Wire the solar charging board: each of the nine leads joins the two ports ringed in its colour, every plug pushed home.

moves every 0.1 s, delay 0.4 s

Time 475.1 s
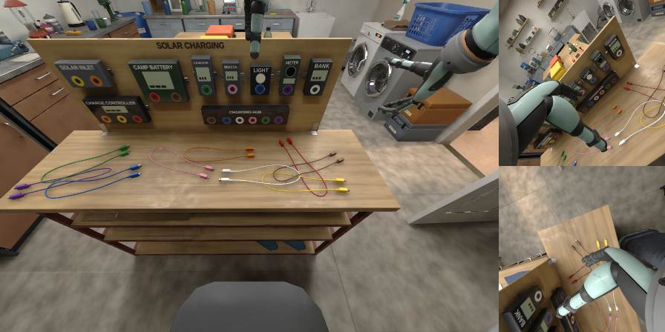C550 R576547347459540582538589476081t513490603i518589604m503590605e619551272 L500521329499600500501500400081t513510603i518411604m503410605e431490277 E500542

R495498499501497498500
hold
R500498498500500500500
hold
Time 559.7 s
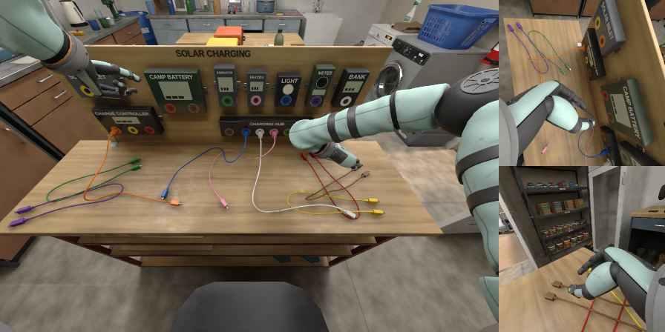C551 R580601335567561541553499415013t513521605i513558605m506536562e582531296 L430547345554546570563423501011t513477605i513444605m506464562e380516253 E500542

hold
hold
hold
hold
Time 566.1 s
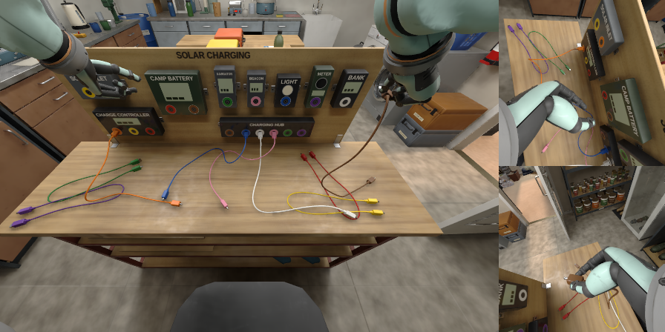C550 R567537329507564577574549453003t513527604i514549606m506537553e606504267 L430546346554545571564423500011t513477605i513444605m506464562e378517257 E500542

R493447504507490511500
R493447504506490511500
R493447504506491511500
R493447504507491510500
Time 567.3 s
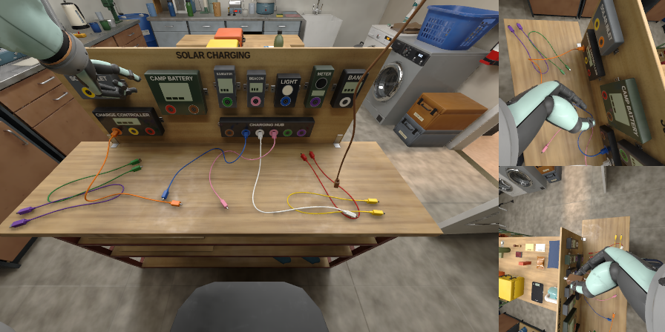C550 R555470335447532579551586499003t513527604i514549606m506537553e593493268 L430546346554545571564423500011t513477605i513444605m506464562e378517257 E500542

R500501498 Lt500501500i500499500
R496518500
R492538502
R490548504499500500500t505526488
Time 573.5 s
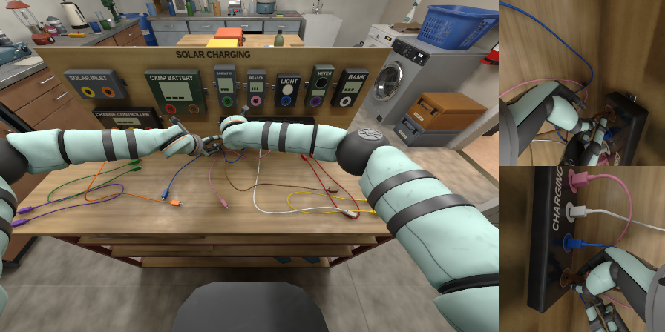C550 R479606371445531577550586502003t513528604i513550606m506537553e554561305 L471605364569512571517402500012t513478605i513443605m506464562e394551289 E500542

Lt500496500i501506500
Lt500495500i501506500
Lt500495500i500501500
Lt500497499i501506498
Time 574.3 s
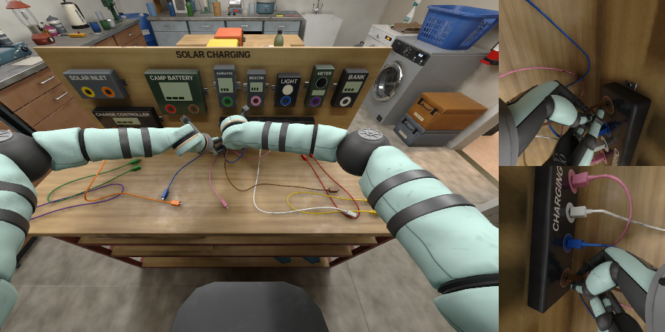C550 R479606371445531578550586502003t513528604i513550606m506537553e554561305 L478606366569512571517402500000t513468605i513452607m506464562e399553293 E500542

L499498507m500500497
R500498503 L500497508i503518492
R500498504 L501497510m500500497
L501497511
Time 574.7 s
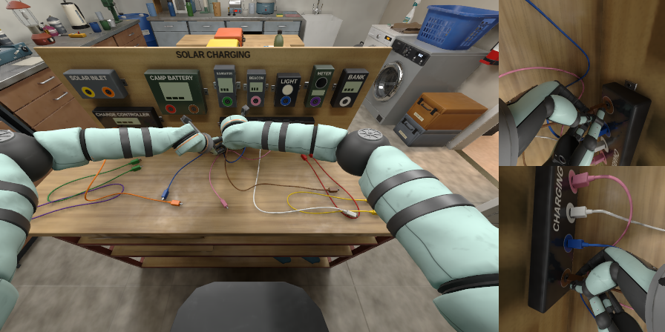C550 R479606372445530578550586502004t514527604i513549606m506537553e553561305 L478606367569512571517402500000t512469605i514456606m506464560e399553293 E500542

R500498504 L500498512
L500498512m500500498
hold
hold
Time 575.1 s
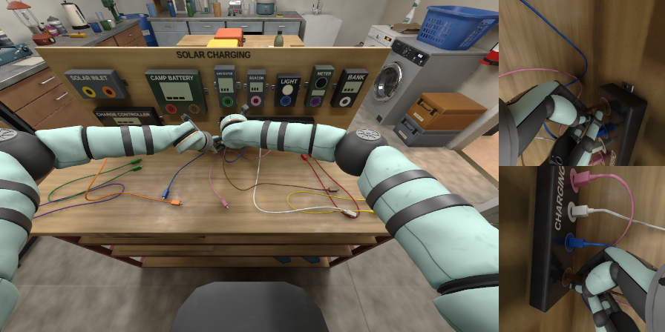C550 R479606373445531578550586502003t514528604i513550606m506537553e553561306 L478606369570512571517402500000t510466604i514456606m506464556e401553295 E500542

hold
L501499509m500499499
L502501509
L501501509
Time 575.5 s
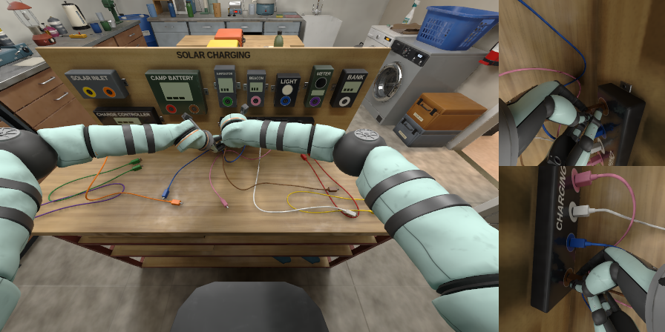C550 R479606374445531578550586502003t514528604i513550606m506537553e552561306 L478606370570513571517402501000t509465604i514455606m506464554e401553295 E500542

Rt502526489i506469485 L500499509
hold
R500498501
hold
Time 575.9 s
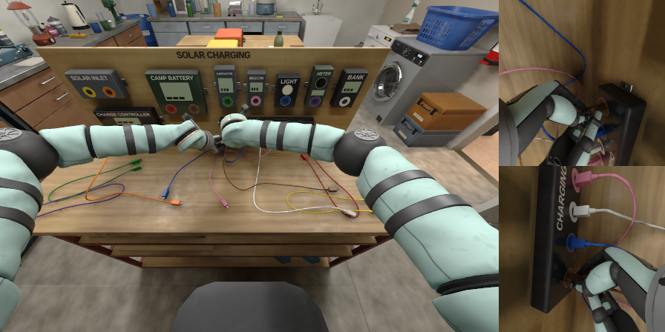C550 R479606374445531578550586502002t514529604i513551606m506537553e552561305 L478607370570513571517402501000t509465604i514456606m506463553e401554295 E500542

hold
R500499500t502522490i506470486m500500501 L499497502t505486494i503516493
Rt501511495i503483493m500499503 L499496497t504496498i501506497m500501504
R501499499t500498499i501498498m499499505 L499496497t504508500i500494499m499499506e497495498
R502497498t500494500i500504499m499499508 L497495497t503512501i499489500m499501509
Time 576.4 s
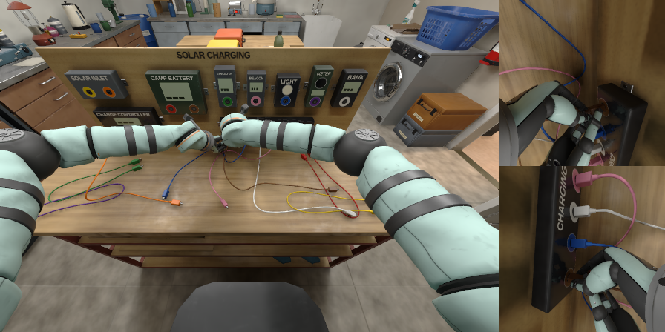C550 R479606374445530578550586502002t513530604i513552607m506537553e552561306 L478607370570513571517402500000t509465604i514456606m506463553e401554295 E500542

R507492493t500494500i500505499 L490495496t503513500i499488499
R515486486t500494500i500504499 L483494493t501508500i499491499
R520480476t500497500m500500502 L477487481i499496500m500500501
R524476469t500499500i500501500 L474480468500500501500i500500501
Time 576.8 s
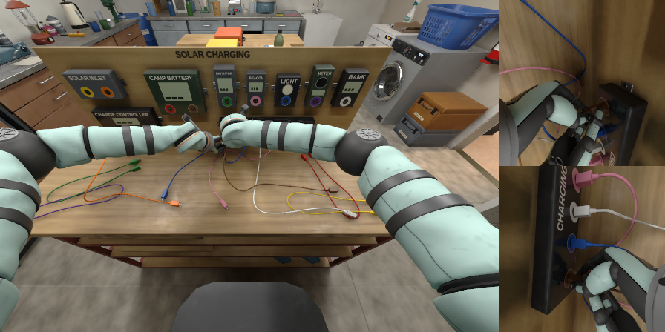C550 R479606373445530578550587502004t513527604i513552606m505536556e553561304 L478606368569512571517402500000t511468604i513452605m505463557e400553293 E500542

R530477468501499497500t500501500i500499500 L473472465500500503500
R537481472501498493500 L473465468500501506500i500502500
R545489482502497487500 L473459475500501509500
R550497491502496483500 L474455481500500512500e488461474
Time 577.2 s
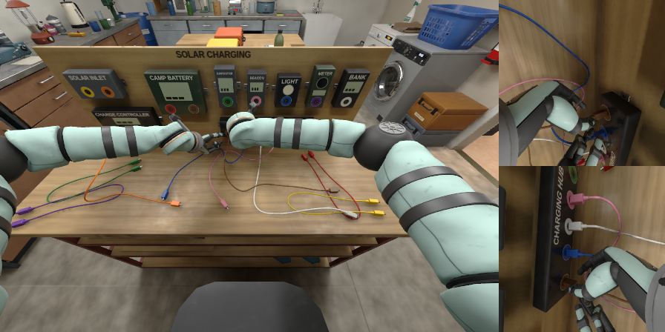C550 R485600365445530578550586502012t513522604i513557605m505536562e561557304 L470603363569512571517402500012t513477604i512442605m505464562e394550288 E500542

R552501495502495481500 L474454483499500513500
R552502495503495480500 L474453483499500513500t500499500
R551504495503495480500 L474453483500500513500
R551506496503496480500 L474452483500500513500
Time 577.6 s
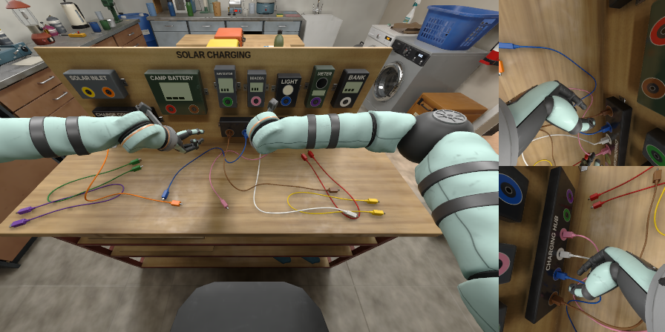C550 R503594356446535577561579507011t513523604i513556605m505536562e577550303 L457588351567519571528404499011t513478604i513444605m505464562e383538276 E500542

R550510496503496481500 L474452483500501513500
R549513496503495481500 L474453484500501513500
R548516496503495481500 L475455484500500512500
R547518496503495481500 L477458485500500511500
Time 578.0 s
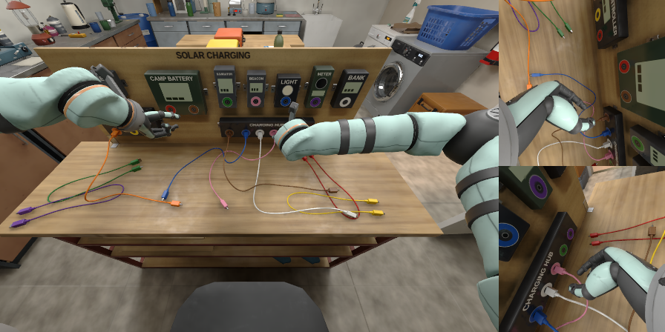C550 R525596355452546575580557516011t513523604i513556605m505536562e591545297 L445569344562532571546411500011t513477604i513444605m505464562e378525264 E500542

R546518496503495481500 L486473491500500507500
R544518496503496481500
R538516496503496483500
R530511497503497486500
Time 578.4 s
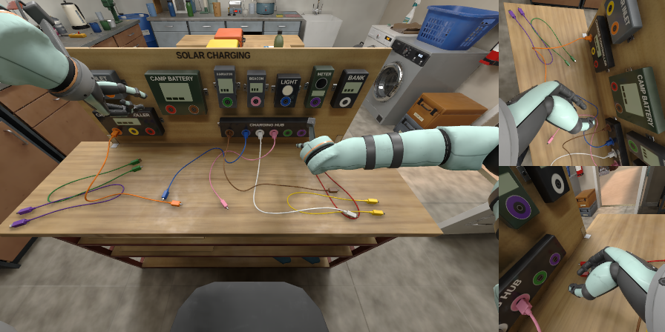C550 R546603354461555574592531525010t513523604i513556605m505536562e602546290 L433550337556543571561421500010t513477604i513444605m505464562e375520253 E500542

R519506498502498492500
R510503498 L500498498
hold
hold
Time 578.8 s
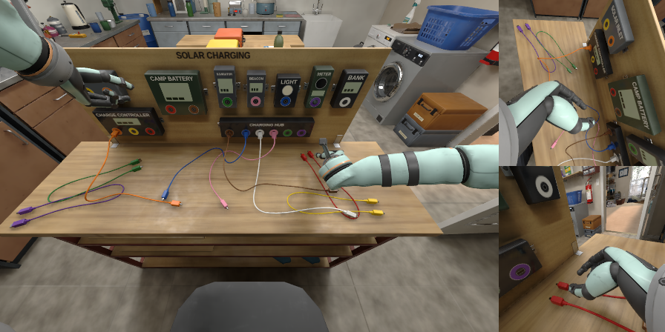C550 R566611353472561574594502533010t513523604i513556605m505536562e611549283 L431546336554545571564423500010t513477604i513444605m505464562e375519251 E500542

hold
hold
hold
hold
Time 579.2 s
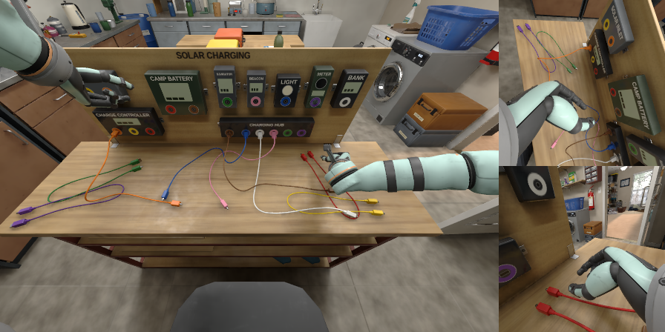C550 R568613353473561574594500534010t513523604i513556605m505536562e612549282 L431546336554545571564423500010t513477604i513444605m505464562e375519251 E500542

hold
R500498500
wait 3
R492509513500501500500
R485519527500502500500
R485521528500502500500
R488518522500502500500
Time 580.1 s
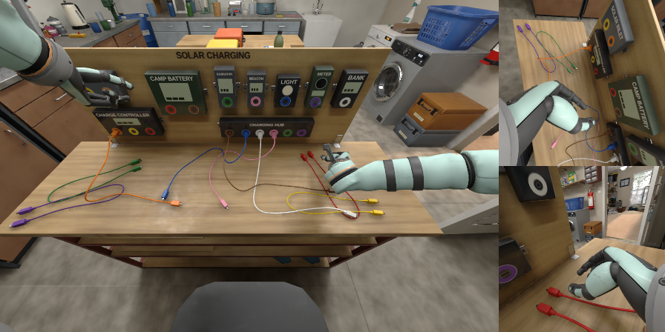C550 R568612353473561574594500534010t513523604i513556605m505536562e612549282 L431546336554545571564423500010t513477604i513444605m505464562e375518251 E500542

R493516513
R497513506
R499506502
R500501500
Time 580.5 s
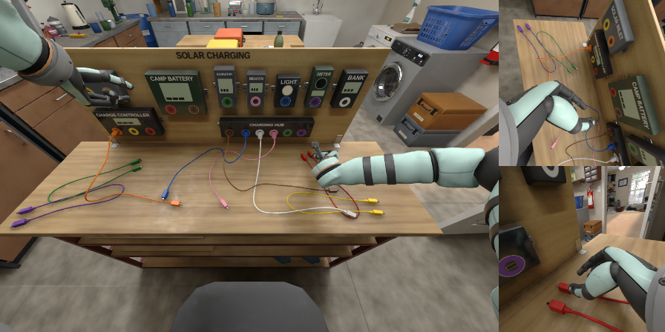C550 R564619362475561575595500532010t513523604i513556605m505536562e605555289 L431546336554545571564423500010t513477604i513444605m505464562e375518251 E500542

hold
hold
hold
Rt499500501
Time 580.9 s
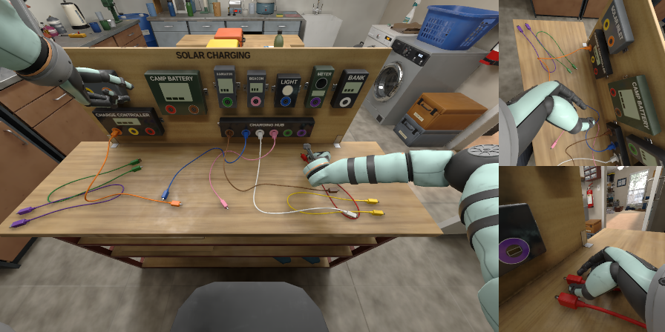C550 R561625366476561575595500531010t513523604i513556605m505536562e600559292 L431546336554545571564423500010t513477604i513444605m505464562e375518251 E500542

Rt499501501
Rt499504500i499497500
R500499499t500506500
Rt500506500i500497501
Rt500505500i500496501
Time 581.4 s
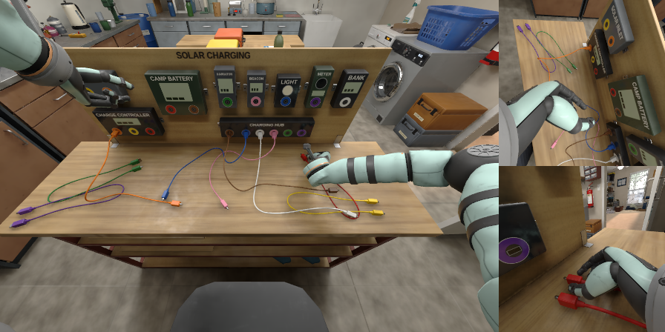C550 R562625366476561575595500531010t513523605i513556605m505536562e600559292 L431546336554545571564423500010t513477604i513444605m505464562e375518251 E500542

Rt500505500i501496500
Rt500506500i501493500
Rt500506498i501493498
Rt501515494i502483494m500500498
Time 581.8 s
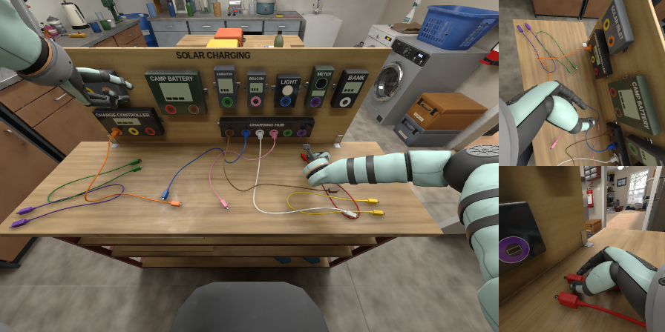C550 R561625366476561575595500531003t513529605i513553606m505536562e600559292 L431546336554545571564423500010t513477604i513444605m505464562e375518251 E500542

Rt503524488i505475488m500500497
R501497497t503527486i505474486
R503491488t503528486i505473486m500500497
R505483478t503527487m500500497
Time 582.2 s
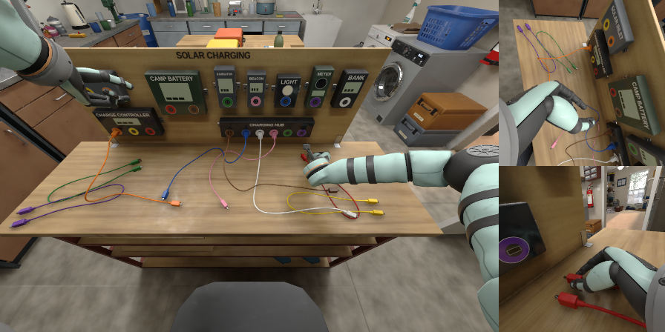C550 R561625366476561575595500531000t513530605i513551606m505536562e600559292 L431546336554545571564423500010t513477604i513444605m505464562e375518251 E500542

R507476468
R508470462t504527487m500500497
R506459470
R504450480
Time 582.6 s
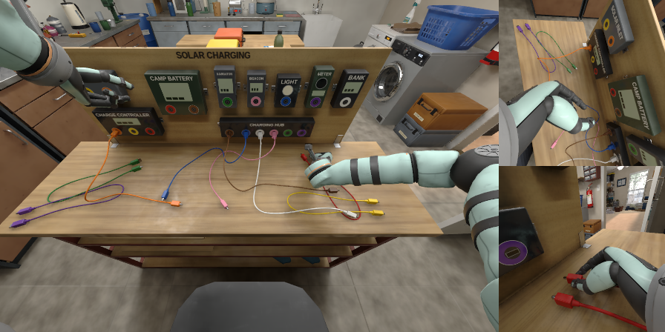C550 R563622361476561575595500531000t512532604i514550606m505536558e603557289 L431546336554545571564423500010t513477604i513444605m505464562e375518250 E500542

R505447483500500501500t507527487m500500498
R507447481500501502500
R510448477499501504500
R512450474499501505500t508527487m500501499
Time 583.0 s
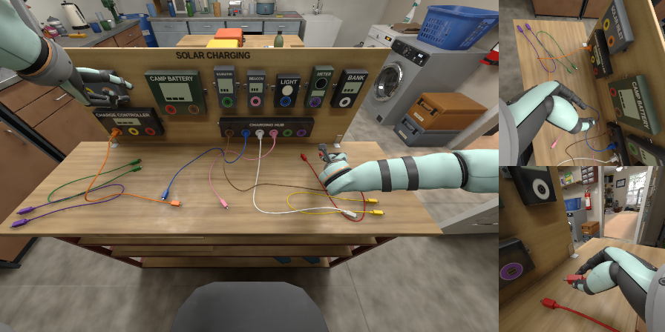C550 R565608350476561575595500531000t510532604i514550606m505536556e610550284 L431546336554545571564423500010t513477604i513444605m505464562e375519251 E500542

R512450472499501506500
R511453474499501505500
R508466481500500503500
R505480489500500502500
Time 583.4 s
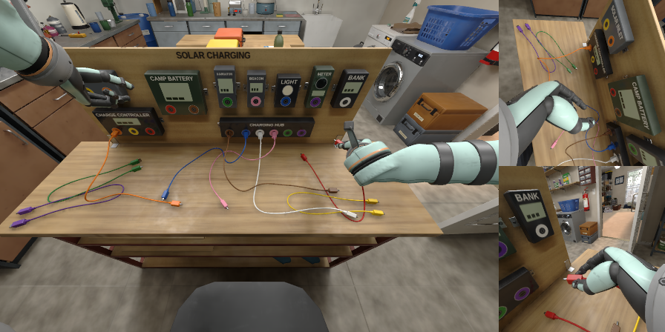C550 R569586341474561575595505530000t511532604i514550606m505536554e618537272 L431546336554545571564423500010t513477604i513444605m505464562e375518251 E500542

R503487494500500502500
R503488495
R501487494500500501500e504505493
R502487493499500502500e506517495
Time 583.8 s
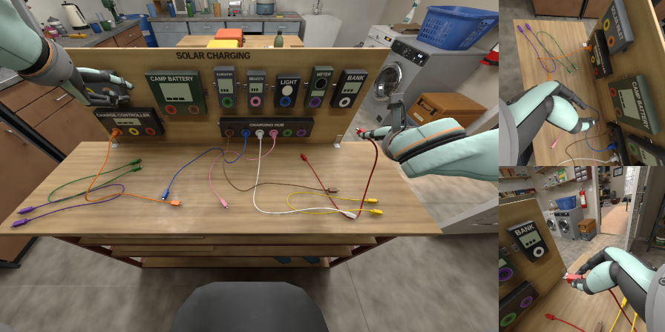C550 R573569332470560575595511529000t513532604i514550606m505537553e625527255 L431546336554545571564423500010t513477604i513444605m505464562e375519251 E500542

R504487492e507519494
R505487492500501501500e505512494
R504478490501501502500e504500488
R505461486500501504500
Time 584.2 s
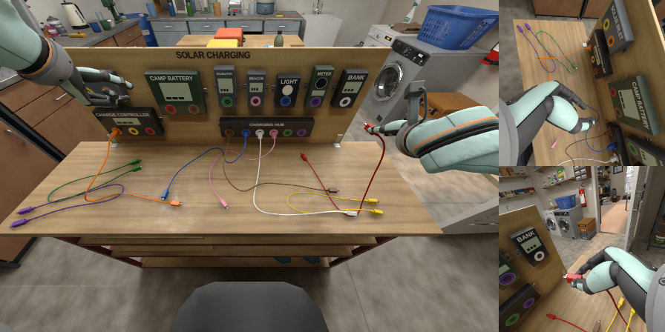C550 R574565329469559574595513529000t513532604i514550606m505537553e626527252 L431546336554545571564423500010t513477604i513444605m505464562e375518251 E500542

R506449484500501505500
R505444487500501506500
R504444491499500506500
R502444495499500506500
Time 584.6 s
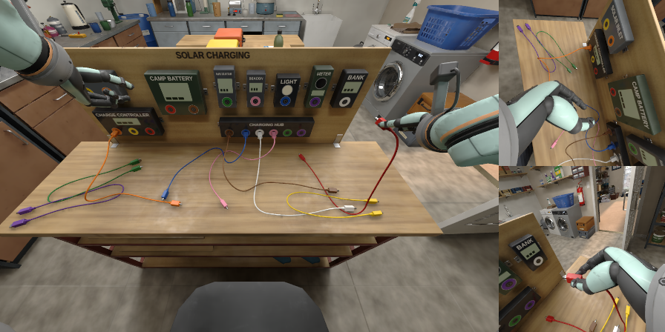C550 R576555325468559574595518527000t514532604i514550606m505537553e628530244 L431546336554545571564423500010t513477604i513444605m505464562e374518251 E500542

R502444497499501505500
R502444497500501505500
R501444496500501505500
R501444495500501506500
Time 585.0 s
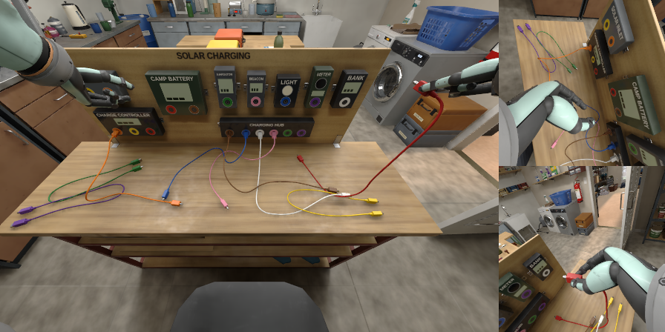C550 R578530321463557574593526526000t514532604i514550606m505537553e628525242 L431546336554545571564423500010t513477604i513444605m505464562e375519252 E500542

R501444495500501506500
R501444496500501505500
R501444497500501505500
R501444497500502505500e478466505
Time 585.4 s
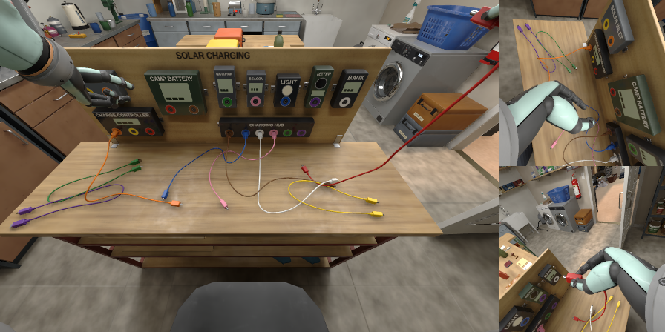C550 R579509320460555573591533525000t514532604i514550606m505537553e625523249 L431546336554545571564423500010t513477604i513444605m505464562e375518251 E500542

R500449506500502505500e475466505
R498457522500501504500e470473517
R497470535501501502500
R496484541t506527487i504474487m500501499
